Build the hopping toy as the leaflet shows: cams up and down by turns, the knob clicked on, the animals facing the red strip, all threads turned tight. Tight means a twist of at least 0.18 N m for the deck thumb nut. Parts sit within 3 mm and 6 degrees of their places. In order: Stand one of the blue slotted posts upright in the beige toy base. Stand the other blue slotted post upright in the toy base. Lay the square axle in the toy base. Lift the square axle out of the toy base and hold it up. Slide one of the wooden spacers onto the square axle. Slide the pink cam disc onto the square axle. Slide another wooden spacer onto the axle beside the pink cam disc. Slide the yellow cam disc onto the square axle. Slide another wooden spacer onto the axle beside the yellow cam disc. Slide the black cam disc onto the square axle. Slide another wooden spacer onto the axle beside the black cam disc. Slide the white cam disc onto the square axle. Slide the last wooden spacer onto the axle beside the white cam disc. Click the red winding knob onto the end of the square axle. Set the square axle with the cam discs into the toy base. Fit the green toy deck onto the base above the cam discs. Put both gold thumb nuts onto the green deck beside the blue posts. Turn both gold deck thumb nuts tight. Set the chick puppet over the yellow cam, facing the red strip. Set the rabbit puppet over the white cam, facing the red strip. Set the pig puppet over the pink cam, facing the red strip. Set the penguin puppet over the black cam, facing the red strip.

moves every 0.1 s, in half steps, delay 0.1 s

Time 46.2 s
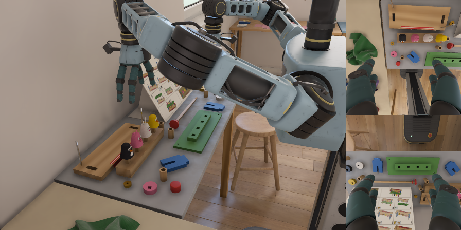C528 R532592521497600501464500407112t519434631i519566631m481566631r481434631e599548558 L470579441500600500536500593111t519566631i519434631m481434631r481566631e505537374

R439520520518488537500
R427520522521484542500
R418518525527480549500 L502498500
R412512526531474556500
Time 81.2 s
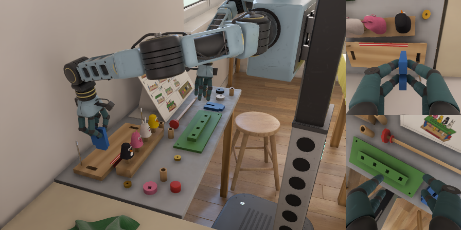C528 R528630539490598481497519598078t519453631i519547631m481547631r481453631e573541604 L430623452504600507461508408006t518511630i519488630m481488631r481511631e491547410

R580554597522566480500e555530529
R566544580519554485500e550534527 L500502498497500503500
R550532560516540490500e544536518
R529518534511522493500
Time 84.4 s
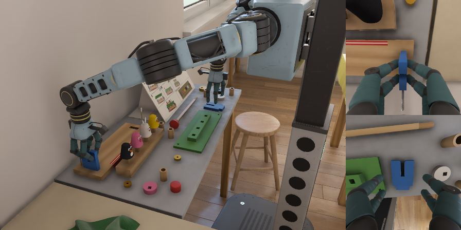C528 R544641560500600500545500589078t519453631i519547631m481547631r481453631e586547611 L424638443500600502461502408006t519511630i519488630m481488631r481511630e489551414

L523500492500490500500
L523500492500490500500
L523500492500490500500
L521500493500492498500t500469479i500546457m500547454
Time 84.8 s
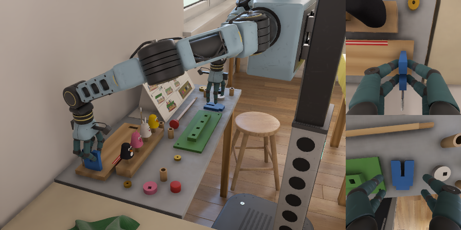C528 R544641560500600500545500589078t519453631i519547631m481547631r481453631e586547611 L427637442499600502466502406006t518511630i519488630m481488631r481511630e491551411

L519500493500492498500
L515500494
L514500497
hold
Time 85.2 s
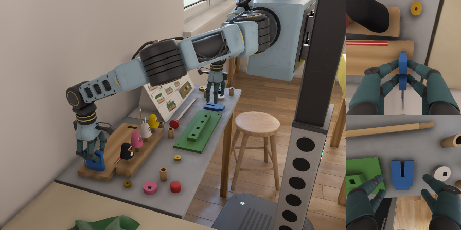C528 R544642561500600500545500589078t519453631i519547631m481547631r481453631e586547611 L429637442499600502470502405006t519511630i519488630m481488631r481511630e492550408

hold
hold
hold
R502512500 Lt500475486i500539471m500540469r500461471
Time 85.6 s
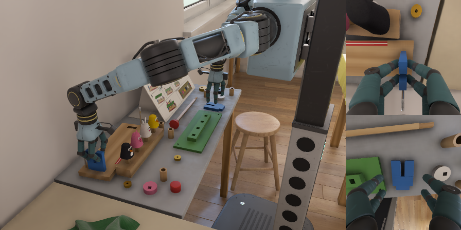C528 R544641560500600500545500590078t519453631i519547631m481547631r481453631e586547611 L430637441499600502471502404006t519511630i519488630m481488631r481511630e493550408

R504526499 Lt500491496i500515493m500516492r500485493
R503540497 Lt500501500i500499500m500499500r500501500
R503548497500502502500e495538495 Lt500503500i500497500m500497500r500503500
R501548498e501546496 L504500499t500505500i500496500m500496500r500505500
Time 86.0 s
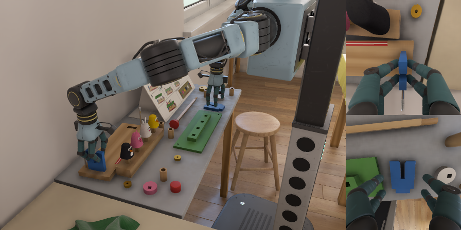C528 R544646560500600500545500589078t519453631i519547631m481547631r481453631e585549610 L430637441499600502471502404010t519513630i519486631m481486631r481513631e493550408

R502540500t500507500i500493500m500494500r500506500e503538497 Lt500509500i500492500m500491500r500509500
R504524499t500513500i500487500m500488500r500512500e501522498
Rt500512500i500487500m500488500r500512500 Li500495500m500495500r500505500
Ri500489500m500488500r500512500 Lt500501501
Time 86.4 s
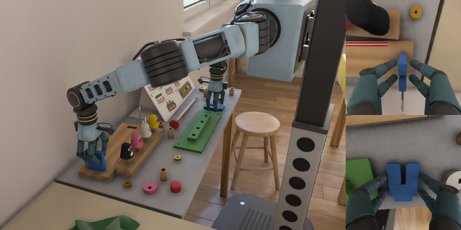C528 R544653560500600500545500589061t519462631i519539631m481540631r481460631e584555609 L430638441500600502471502404026t519521630i519479631m481478631r481521631e493551408

R502500500t500500501i500500501m500495500r500505500
Rt500508499i500488499m500489499r500511499
Rt500525494i500465489m500466490r500535490
Rt500538485i500447473m500448474r500553474
R502498501t500540483i500443467m500444468r500556468
R502488501m500444468
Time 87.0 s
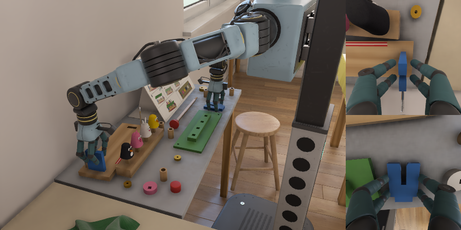C528 R544653560500600500545500589053t519466630i519535631m481535631r481466631e584556609 L430638441500600502471502404028t519522631i519478631m481478631r481522631e493551408

R502474500r500554469
R497452497498500500500t500538484 L502490500
R486438493497494503500i500444468 L502480500
R455438478489478515500 L502458500
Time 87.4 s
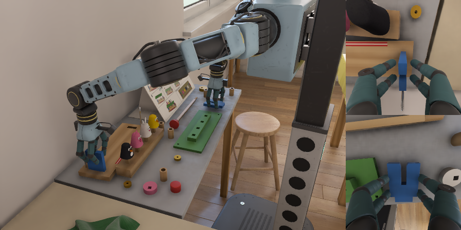C528 R544647559499600500545500589053t519467630i519535631m481535631r481466631e585554610 L430637441500600502471502404028t519522631i519478631m481478631r481522631e493551408

R422446462483460529500 L505438503t500499500i500501500m500502500r500499500
R399456449479448538500 L514426515501502498500m500501500
R387462446478442545500 L526428531504508493500
R384464441482442550500e467500486 L548442560511516487500
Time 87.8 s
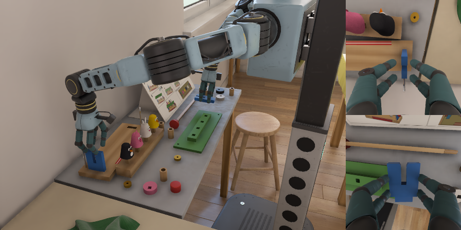C528 R530638552485598488522515596053t519467630i519535631m481535631r481466631e585550610 L431627442500600503470502405026t519521631i519478631m481479631r481521631e494548405

R383466439485444553500e462506481 L567456584516522482500
R386466434487446555500e460508479 L579466602519528479500
R391466428490448558500e459518475 L583472607521530478500
R399464418493450562500e458526471 L585474609522530480500
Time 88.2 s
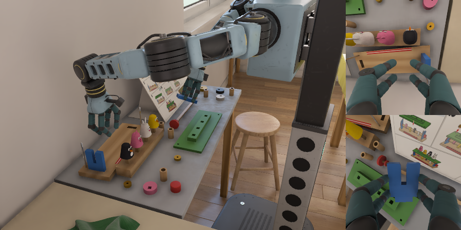C528 R509633541464588470482525595053t519467630i519535631m481535631r481466631e578551607 L442619457511599511458514410026t519521631i519479631m481479631r481521631e495546404

R409462409495452563500e459532469 L585474609524528480500
R425460399498456565500 L585474609524528480500
R443460397499460562500 L585474609526528481500
R463466410501470551500 L586472610528528481500e478496534
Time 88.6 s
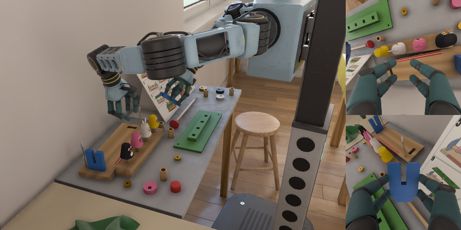C528 R492626524445570455449514585052t519467630i519535631m481535631r481466631e571556602 L456615476525595521446531422026t519521631i519479631m481479631r481521631e493546407

R477474434502480539500 L588472610529528482500e479498538
R491484463500488525500 L585474609529526482500
R498492484 L581476601527524485500
L566480582524518488500
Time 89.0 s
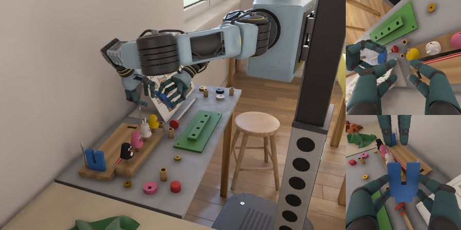C528 R488621513437558448437501578052t519467630i519535631m481535631r481466631e569565598 L471610495538587530439548438026t519521631i519479631m481479631r481521631e489546413

L548486560518514491500
L527492534
L514496515
hold
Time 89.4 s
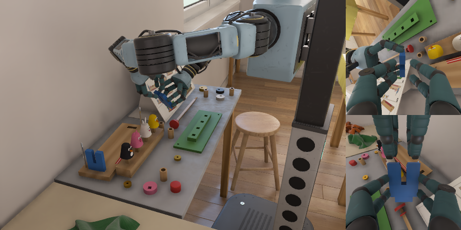C528 R488621513437557448437501577052t519467630i519535631m481535631r481466631e569565597 L478608505544582535436557447026t519521631i519479631m481479631r481521631e487547418

hold
hold
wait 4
L507508504
L513518509
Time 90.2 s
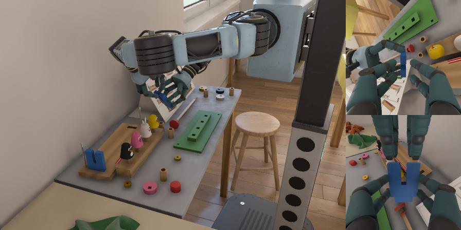C528 R488621513437557448437501577052t519467630i519535631m481535631r481466631e569566597 L478608505545582536437557448026t519521631i519479631m481479631r481521631e487547418

L518528516
L521534519498498500500
L521534517
L518528514t500494500i500504500m500505500r500496500
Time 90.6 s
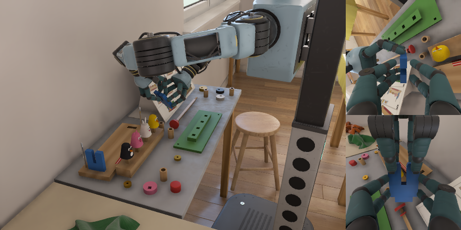C528 R488621513437557448437501577052t519467630i519535631m481535631r481466631e569566597 L481613508545582535437557447026t519521631i519479631m481479631r481521631e486549420

L513516509
Lt500494500i500504500m500505500r500496500
Lt500494500i500504500m500505500r500496500
Rt500537485r500553470 Lt500496500i500504500m500505500r500496500
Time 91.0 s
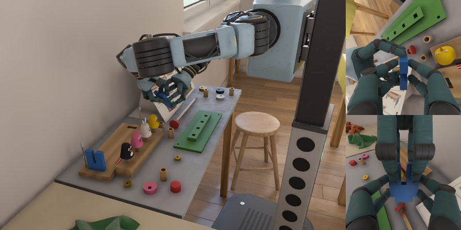C528 R488621513437557448437501577052t519467630i519535631m481535631r481466631e569566597 L482616509544582535437557447016t519515631i519482631m481484631r481517631e486550421

Lt500500499i500504500m500505500r500496500
Li500504500m500501500r500496500
Li500505500r500498500
Lt500499500i500501500m500503499r500499500
Lt500485494i500520490m500524489r500478490
R502498500 Lt500472484i500538473m500540471r500461472
Lt500465475i500546457m500547455r500453456
Rt500529491i500454480m500455481r500544482 Li500545458m500547456r500454457
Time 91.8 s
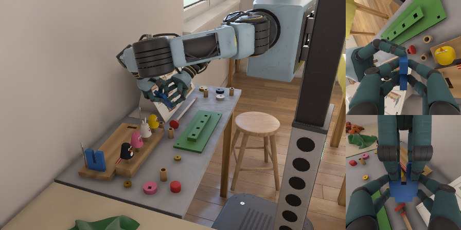C528 R488621513437557448437501577053t519467630i519535631m481535631r481466631e569565597 L482616509544582535437557447007t519512630i519489630m481489631r481512631e486550421

Rt500510498i500483497m500483497r500516497 Lt500467477i500545459
Rt500499500i500501500m500501500r500499500
Rt500497500i500503500m500503500r500497500
Rt500496500i500505500m500505500r500496500
Rt500488501i500512500m500512500r500488500
Ri500510500m500510500
Ri500506500m500506500r500492500
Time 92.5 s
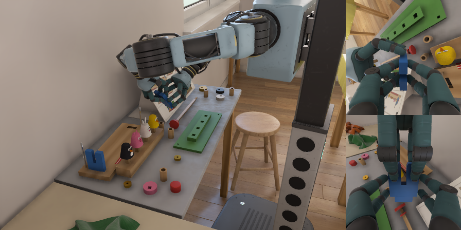C528 R488621513437557448437501577066t519460631i519542631m481542631r481460631e569565597 L482616509544582535437557447006t519511630i519489630m481489631r481512630e486550421

Rt500498500i500501500m500501500r500497500
hold
R504498501 L502500500
R512492507 L497504497
R520482515 L492506492498500500500
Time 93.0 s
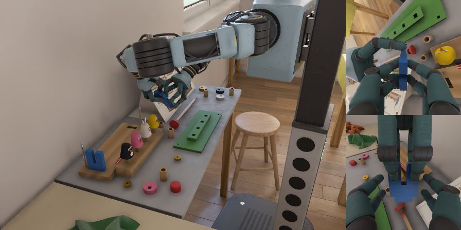C528 R488621513437557448437501577079t519453631i519547631m481547631r481453631e569565597 L482616509544582535437557447006t519511630i519489630m481489631r481512630e486550421

R537468526501500498500 L477500481494496501500
R548458533506502490500 L464486472487490505500
R544460528518506466500 L445458460476480512500
R534468520531510443500 L432436451468472518500
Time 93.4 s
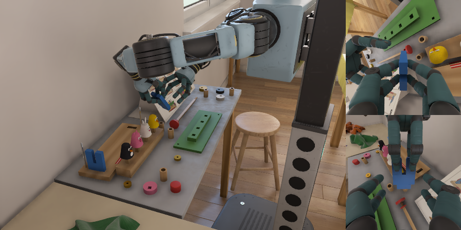C528 R493617517437559449437501578079t519453631i519547631m481547631r481453631e573561602 L478616507543584534438554443006t519511630i519489630m481489631r481512630e486550421

R524476513544516427500 L414436445462466522500
R523478509550518421500 L404456448463462524500
R524480506552518421500 L406504470463460526500
R526480504549518426500 L416550501466460527500e479494563
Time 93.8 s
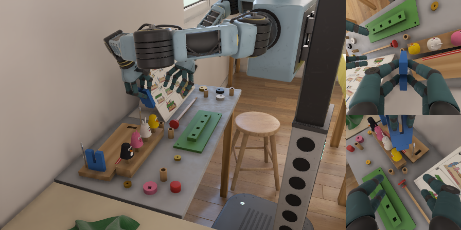C528 R498613521461587470445505584079t519453631i519547631m481547631r481453631e562539595 L464607497527594522446534423006t519511630i519489630m481489631r481512630e486543419

R523482502541516440500 L436582533466460529500e474506587
R517486502530512457500 L456592554470462530500e477514599
R511490501518506475500 L476578553478470526500e485514586
L488556542486478520500e492512566
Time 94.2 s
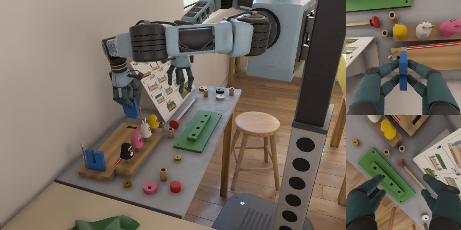C528 R502611523495600497455501589079t519453631i519547631m481547631r481453631e552532580 L451619500509599506463509408006t519511630i519489630m481489631r481512630e482544432

L496530524493488512500e497510538
hold
R504500499 Lt500468478i500545458
hold
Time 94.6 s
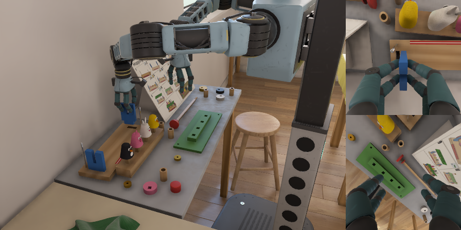C528 R502610523500600500456500590079t519453631i519547631m481547631r481453631e550532577 L449626505501600500471500404006t519511630i519489630m481489631r481512630e481546440

hold
hold
L504498501
hold
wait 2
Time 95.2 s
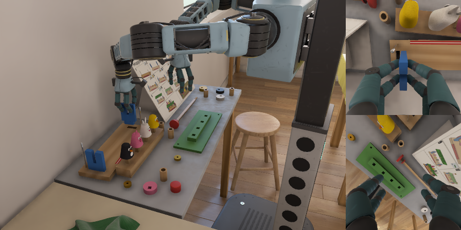C528 R502610523500600500456500590079t519453631i519547631m481547631r481453631e550532577 L449626505500600500471500404006t519511630i519489630m481489631r481512630e481546440

L504504507
L506510517
L509520527500500502500
L512526530502500501500
L510528522
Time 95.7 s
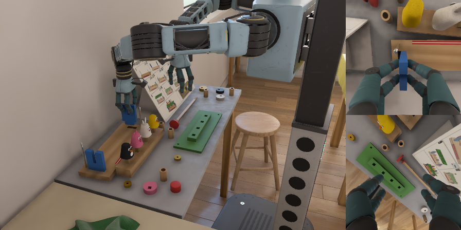C528 R502610523500600500456500590079t519453631i519547631m481547631r481453631e550532577 L449628507500600500471500404006t519511630i519489630m481489631r481512630e481547443

L507528511
L503528503
L502530501
L502528501
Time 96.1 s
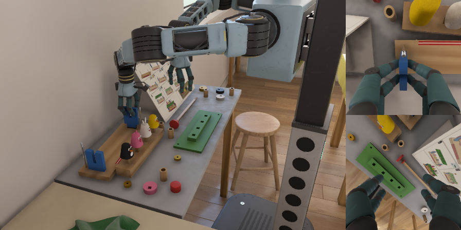C528 R502610523500600500456500590079t519453631i519547631m481547631r481453631e550532577 L450634510500600501471501404006t519511630i519489630m481489631r481512630e481549446

L504520501
L504510499
hold
L504500499
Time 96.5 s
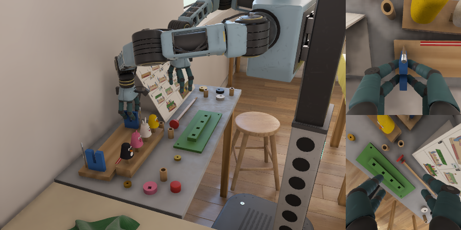C528 R502610523500600500456500590079t519453631i519547631m481547631r481453631e550532577 L450638510500600501471501404006t519511630i519489630m481489631r481512630e481551447

hold
hold
R510500516500504500500 Lt500483492i500528483m500529483r500471483
R519502534500508500500 Lt500499500i500499500m500499500r500500501
R536506567500512500500 Lt500502500i500498500m500498500r500502500
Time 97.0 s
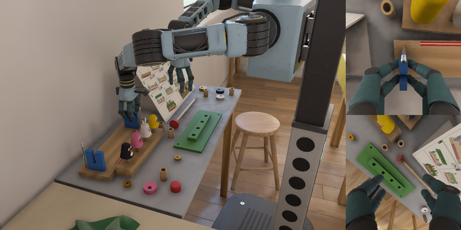C528 R503610523500600500456500590079t519453631i519547631m481547631r481453631e551532578 L450638510500600501471501404007t519512630i519489630m481489631r481512630e481551446

R549508595500518500500 Lt500504500i500496500m500496500r500504500
R557510613500522500500e569484584 Lt500508500i500493500m500492500r500508500
R564510622500524500500 Lt500509501i500492500m500491500r500508500
R564510624500524500500 Lt500505501i500494500m500494500
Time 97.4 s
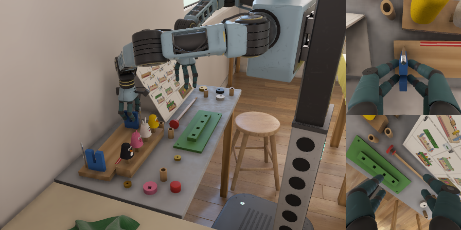C528 R509612538500600500465500594079t519453631i519547631m481547631r481453631e559530590 L450638510500600501471501404017t519517630i519484631m481484631r481516631e481552447

R564510624500524500500 L502498500
R563510620500524500500 Lr500501500
R560510615501524498500 L502496500t500503500i500497500m500497500r500503500
R549508595501518498500 L502488500
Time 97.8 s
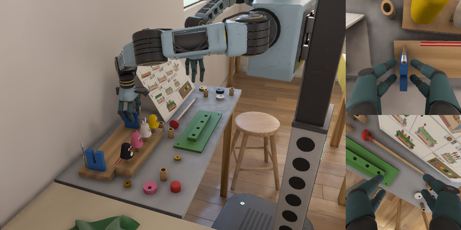C528 R520613559499600499479501598079t519453631i519547631m481547631r481453631e576530604 L450638510500600501471501404027t519522631i519478631m481478631r481522631e481551447

R536506567501514498500 L502476500
R519504536 L502452500
L508430498500504500500
R503500503 L533420500498524500500
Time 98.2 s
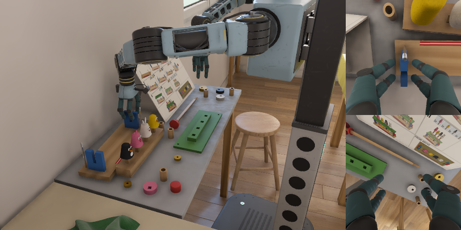C528 R527615572500600499489501599079t519453631i519547631m481547631r481453631e587531610 L450634510500600501471501404033t519525631i519475631m481475631r481525631e481550446

L566424502498548500500
L604444511496574501500
L627468522496592501500
L634502542494604500500
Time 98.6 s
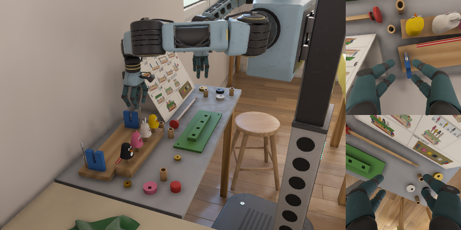C528 R527615573500600500489500599079t519453631i519547631m481547631r481453631e588531610 L459621511499600500449500414033t519525631i519475631m481475631r481525631e481543441

L629528560493608498500e500506572
L618554575493608498500
L608568584495608497500
L605574583495606497500
